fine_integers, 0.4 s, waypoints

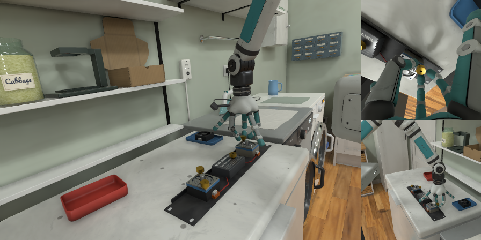R 580 77 57, 0 0 -100, 22 -97 -1, 28, tips 0 -22 147, 112 -37 129, 12 17 147, -13 18 146, -108 -35 133. Base. Camera -27 470 313, 94 -25 -24, -29 -95 -11
57985,7669,5698,-31167,-3537,22,2755,0,-2231,14677,11245,-3705,12941,1248,1743,14658,-1255,1754,14623,-10815,-3525,13345,0,0,0

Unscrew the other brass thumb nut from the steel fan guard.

57992,7617,5689,-29895,9569,35,2011,0,-1731,14677,11214,-3626,12982,948,1343,14658,-1056,1454,14623,-11309,-3632,12949,1,-3,-1
